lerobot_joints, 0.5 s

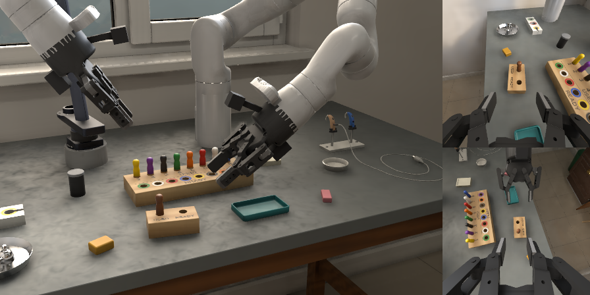R joints -31 15 -66 130 -23 15 57, 365 -60 221, 24 52 -82, 91 -41 1, 36. L joints -27 59 -48 100 -12 46 113, 447 91 108, -27 -71 -64, -93 36 0, 66. Camera 1147 -389 457, -78 53 -34, 57 82 0
{"right_j1.pos": -31.3, "right_j2.pos": 15.3, "right_j3.pos": -65.5, "right_j4.pos": 130.3, "right_j5.pos": -23.0, "right_j6.pos": 14.9, "right_j7.pos": 57.0, "right_grip.pos": 42, "left_j1.pos": -26.6, "left_j2.pos": 58.7, "left_j3.pos": -48.1, "left_j4.pos": 100.5, "left_j5.pos": -12.3, "left_j6.pos": 45.9, "left_j7.pos": 112.5, "left_grip.pos": 78}

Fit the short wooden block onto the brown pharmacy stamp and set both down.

{"right_j1.pos": -31.2, "right_j2.pos": 15.2, "right_j3.pos": -65.5, "right_j4.pos": 130.3, "right_j5.pos": -23.0, "right_j6.pos": 15.0, "right_j7.pos": 57.0, "right_grip.pos": 42, "left_j1.pos": -27.9, "left_j2.pos": 57.5, "left_j3.pos": -48.5, "left_j4.pos": 99.3, "left_j5.pos": -12.2, "left_j6.pos": 48.9, "left_j7.pos": 112.2, "left_grip.pos": 78}
